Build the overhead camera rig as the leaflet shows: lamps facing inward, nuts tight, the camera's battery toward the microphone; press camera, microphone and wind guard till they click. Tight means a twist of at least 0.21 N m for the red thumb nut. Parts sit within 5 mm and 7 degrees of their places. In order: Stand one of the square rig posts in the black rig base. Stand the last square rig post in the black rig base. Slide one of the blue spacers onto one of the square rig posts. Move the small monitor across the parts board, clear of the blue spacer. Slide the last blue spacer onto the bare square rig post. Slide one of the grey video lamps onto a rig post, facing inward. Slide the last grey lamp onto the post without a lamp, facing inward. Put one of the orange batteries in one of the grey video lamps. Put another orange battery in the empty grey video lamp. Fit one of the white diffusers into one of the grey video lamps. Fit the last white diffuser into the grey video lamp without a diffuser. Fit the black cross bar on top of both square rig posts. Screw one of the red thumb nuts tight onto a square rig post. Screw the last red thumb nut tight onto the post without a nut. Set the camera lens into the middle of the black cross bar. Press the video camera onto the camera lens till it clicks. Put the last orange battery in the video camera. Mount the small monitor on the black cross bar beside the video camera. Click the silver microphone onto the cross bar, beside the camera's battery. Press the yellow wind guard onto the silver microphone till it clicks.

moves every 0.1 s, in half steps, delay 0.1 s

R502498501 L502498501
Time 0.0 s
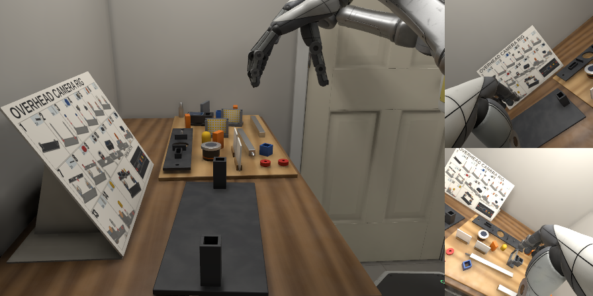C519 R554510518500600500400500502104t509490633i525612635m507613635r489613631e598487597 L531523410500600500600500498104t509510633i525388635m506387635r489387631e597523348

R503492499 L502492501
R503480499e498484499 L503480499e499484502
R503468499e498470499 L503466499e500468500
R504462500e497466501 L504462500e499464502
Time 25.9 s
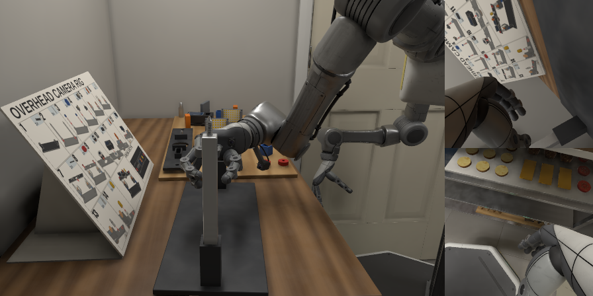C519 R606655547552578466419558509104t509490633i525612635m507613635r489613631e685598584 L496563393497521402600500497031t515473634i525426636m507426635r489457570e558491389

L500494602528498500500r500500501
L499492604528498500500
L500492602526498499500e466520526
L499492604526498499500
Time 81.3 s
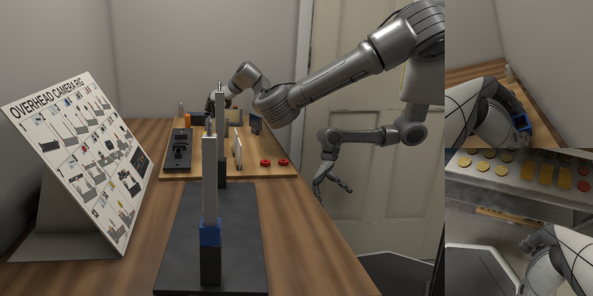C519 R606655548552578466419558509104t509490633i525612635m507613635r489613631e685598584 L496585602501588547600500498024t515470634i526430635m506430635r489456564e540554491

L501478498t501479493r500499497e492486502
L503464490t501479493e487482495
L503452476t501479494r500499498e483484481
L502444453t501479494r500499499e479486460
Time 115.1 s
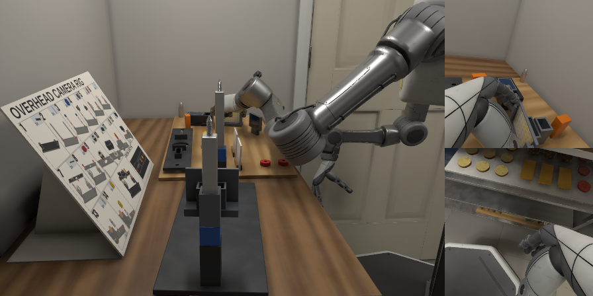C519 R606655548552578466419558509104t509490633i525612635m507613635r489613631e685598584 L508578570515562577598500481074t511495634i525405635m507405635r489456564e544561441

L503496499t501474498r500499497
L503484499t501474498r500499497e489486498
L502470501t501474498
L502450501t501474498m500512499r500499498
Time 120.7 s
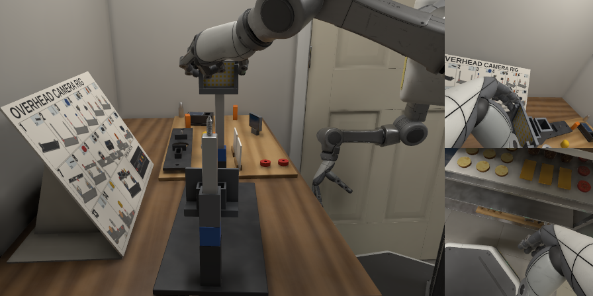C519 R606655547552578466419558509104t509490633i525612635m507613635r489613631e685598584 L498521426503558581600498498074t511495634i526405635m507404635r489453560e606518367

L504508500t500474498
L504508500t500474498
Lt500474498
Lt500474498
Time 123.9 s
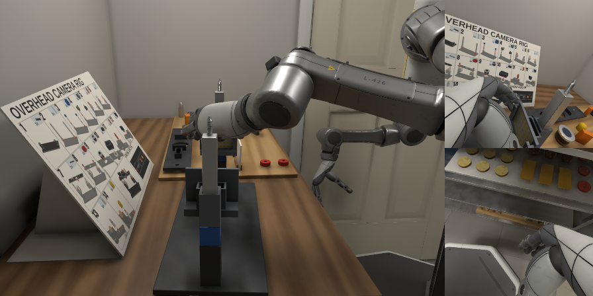C519 R606655547552578466419558509104t509490633i525612635m507613635r489613631e685598584 L498554426502558581600499498076t511496634i526404635m507404635r489453560e610534370

Lt501480499i499510500m499510499
Lt500493500i500503500m500503500
Lt500501500i500499500m500499500
L503498499
L504496498i500499500m500499500
L503490490t500501500i500499500m500499500
L502484480t500502500i500497500m500497500
L501478475t499507500i500493500m500493500r500501503
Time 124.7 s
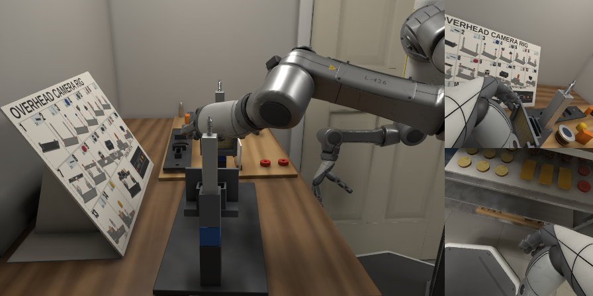C519 R606655547552578466419558509104t509490633i525612635m507613635r489613631e685598584 L498552424502558581600499498080t511498634i526402635m508401635r489453560e610533370

L503478476t499509500i500491500m500490500r500503507
L502486485t498510499i500490500m499489500r500503507
Li499496500m499492500r500502506
Li500496499r500501504
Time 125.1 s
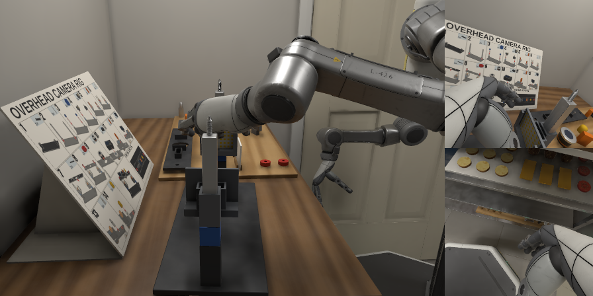C519 R606655547552578466419558509104t509490633i525612635m507613635r489613631e685598584 L498550420502558581600499498103t509509633i526390635m507390635r489456567e610533370

Lr500500503
hold
L504496500i498499500m500507500
Li495500500m499528494
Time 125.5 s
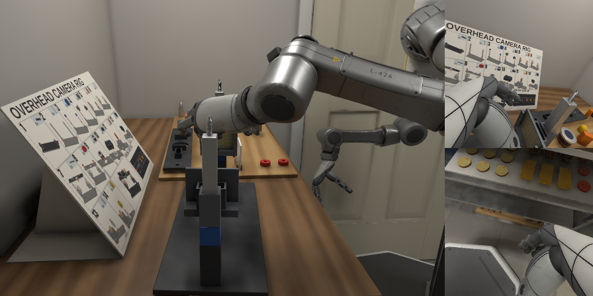C519 R606655547552578466419558509104t509490633i525612635m507613635r489613631e685598584 L498550420502558581600499498104t509510633i526388635m507388635r489456571e610533370

Li492500500m499554474
L502498501i493501500m500554451
Lm500532458
Li498500500m501510478
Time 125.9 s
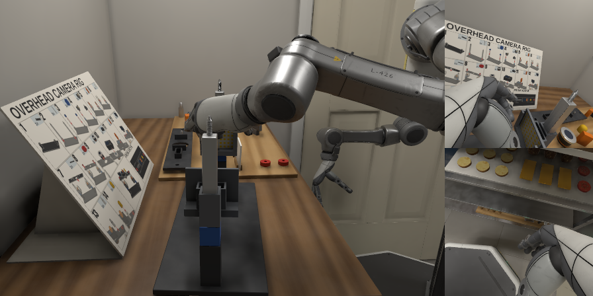C519 R606655547552578466419558509104t509490633i525612635m507613635r489613631e685598584 L498550420502558581600499498074t509510633i517388635m506451590r489456571e610533370

Lm501502492
Lm501500494
hold
Lm500500498e493532512
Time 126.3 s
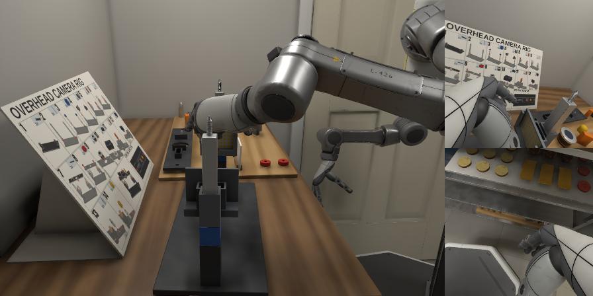C519 R606655547552578466419558509104t509490633i525612635m507613635r489613631e685598584 L498550420502558581600499498074t509510633i517388634m507453581r489456571e610533370

Le489564526
Le484576535
Le479574539
Le479564536
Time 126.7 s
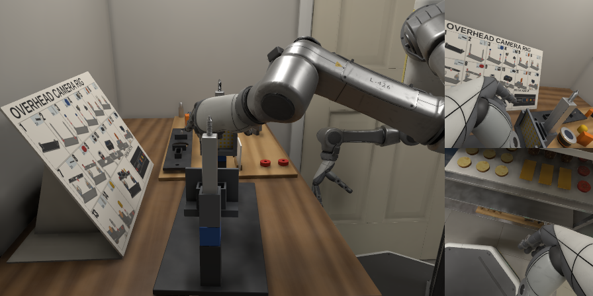C519 R606655547552578466419558509104t509490633i525612635m507613635r489613631e685598584 L498550420502558581600499498073t509510633i517388635m507453580r489456571e607548377

hold
hold
hold
hold
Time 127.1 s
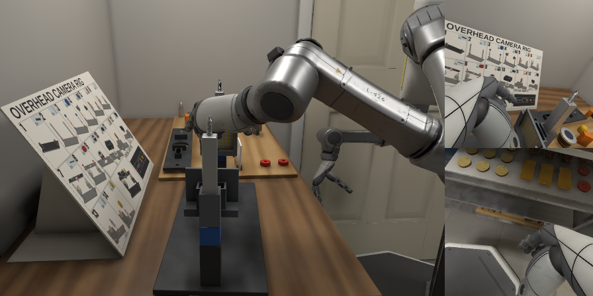C519 R606655547552578466419558509104t509490633i525612635m507613635r489613631e685598584 L498549420502558581600499498073t509510633i517388635m507453580r489456571e605552379

hold
L502476501t501495501i500503501
L503450499t501492501i499506501
L504426500t502490501i500509501
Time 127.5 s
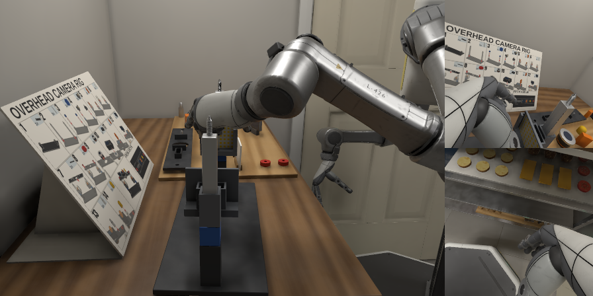C519 R606655547552578466419558509104t509490633i525612635m507613635r489613631e685598584 L498545420502558581600499498067t509505634i516392636m507453580r489456571e605549378

L504410505499504502500t502490500i500509500
L502400513495510501500t502490500i500509500
L500404523490516501500t502491500i500510500
L500430535485522503500t500500499i500500499
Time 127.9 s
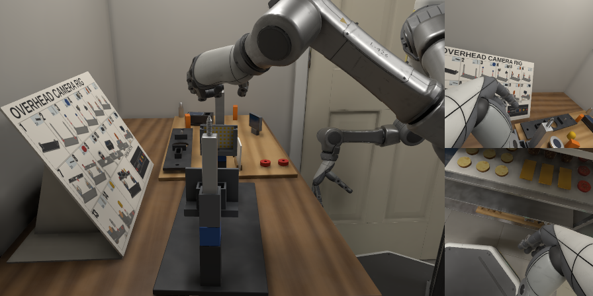C519 R606655547552578466419558509104t509490633i525612635m507613635r489613631e685598584 L498525422507562578600499491048t511493634i516405636m507453580r489456571e597538374

L498462543481528505500t500494500i500506500m500500499r500500499
L499484546480530507500t500500499i500501500m500500499r500500501
L499494546480530507500t501496500i500505500m499500500r500500501
L501500545480530507500t500495500i500506500m500501500r501500500
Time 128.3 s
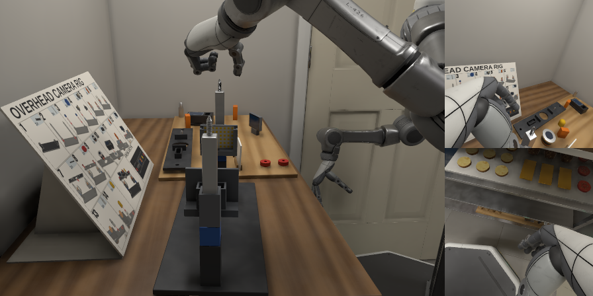C519 R606655547552578466419558509104t509490633i525612635m507613635r489613631e685598584 L498521433522575563594500467042t512490633i516409635m506453580r489456572e587528375

L501502545481528509500t501484500i501516499m500500497r500500497
L502500548480528511500t500500501i500501500m501500500r500501500
L502500548481530512500i500495500m500500501r500500501
L503500546483530513500t499507500m500500502
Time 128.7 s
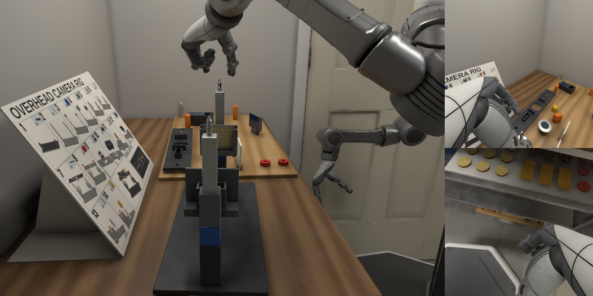C519 R606655547552578466419558509104t509490633i525612635m507613635r489613631e685598584 L498522441527584547586501449036t513486635i516413635m507453579r489457571e579521377

L501502545483528513500
L503502546483528513500
L503500546484528516500
L503500546485528517500
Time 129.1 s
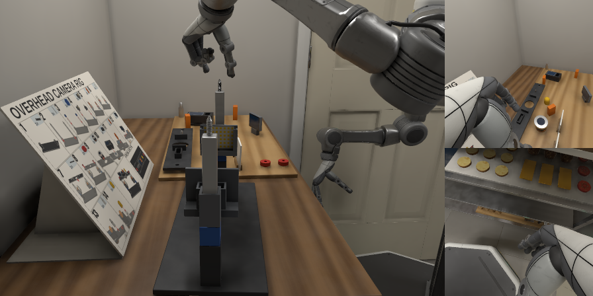C519 R606655547552578466419558509104t509490633i525612635m507613635r489613631e685598584 L498523451526593527570501429040t512488634i517411635m507453580r490456571e572514379

L506502545487530518500
L506504545489530519500
L504506544489528519500
L506510545489528519500e482472510
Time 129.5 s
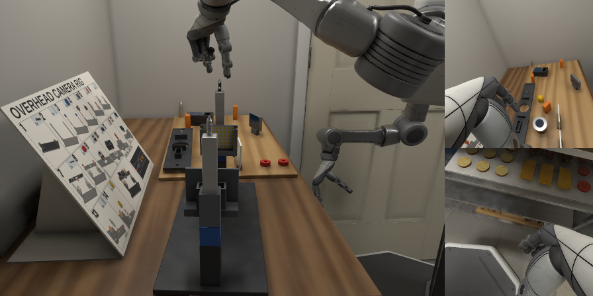C519 R606655547552578466419558509104t509490633i525612635m507613635r489613631e685598584 L498525459519597514555502416040t512488634i517411635m507453580r490456571e566509382

L506514545492528518500e481480512
L507518543492528521500
L504524544494528522500
L504528544497528521500
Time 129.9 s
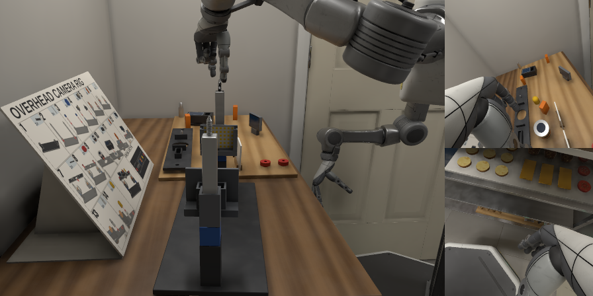C519 R606655547552578466419558509104t509490633i525612635m507613635r489613631e685598584 L498530469506600505535502406040t512488634i517411635m507453580r490456571e562506385

L507532543497530521500
L507532543497530521500
L507532543499528522500
L506532541500528523500
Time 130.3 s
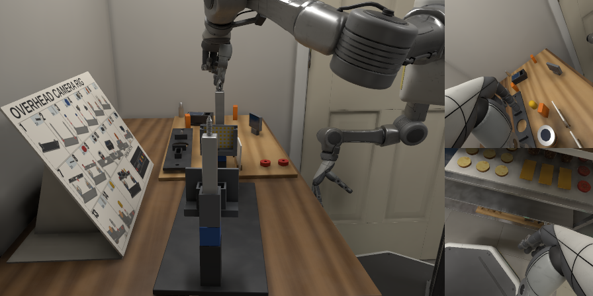C519 R606655547552578466419558509104t509490633i525612635m507613635r489613631e685598584 L498537478491600502512503401040t512488634i517411635m507453580r490456571e558510389

L506534541500528523500
L506534541501528522500
L506532541503528523500
L506532541506528522500
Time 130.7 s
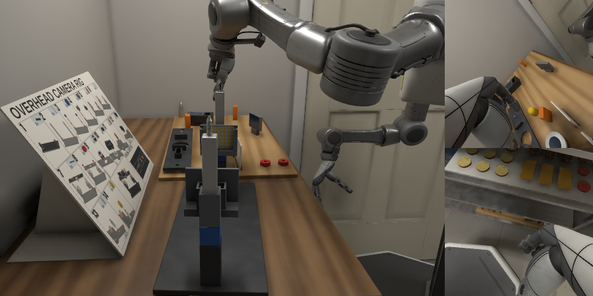C519 R606655547552578466419558509104t509490633i525612635m507613635r489613631e685598584 L498545487475597506490504401040t512488634i517411635m507453580r490456571e555518392

L506534541506528522500
L505534540506528522500
L506534538507528520500
L506534538508530521500
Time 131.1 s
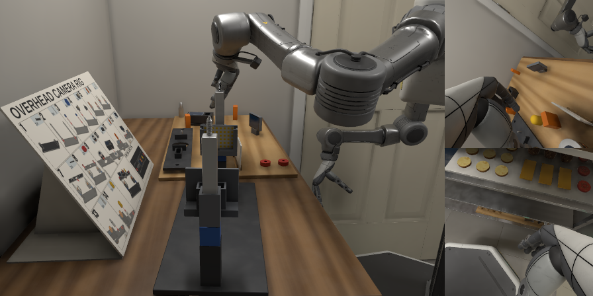C519 R606655547552578466419558509104t509490633i525612635m507613635r489613631e685598584 L498553497462591517468505405040t512488634i517411635m507453580r490456571e554527396

L504536537509528519500
L503536534509524517500
L503534527508520514500
L503536518507514509500
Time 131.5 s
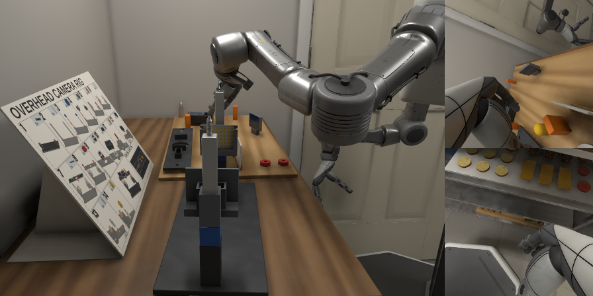C519 R606655548552578466419558509104t509490633i525612635m507613635r489613631e685598584 L497561504456584531450505414040t512488634i517411635m507453580r490456571e554536400

L504534509504508505500
L502520504
hold
hold
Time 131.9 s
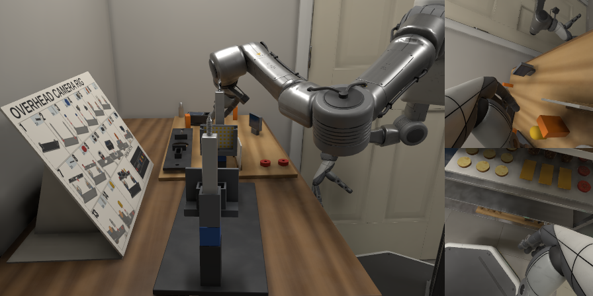C519 R606655547552578466419558509104t509490633i525612635m507613635r489613631e685598584 L497566506455583534447506416040t512488634i517411635m507453580r490456571e555540401

hold
L502516501t501497500i500503500
L502532501t501496500i500505500
L502538501
L500538500499498502500i499505500
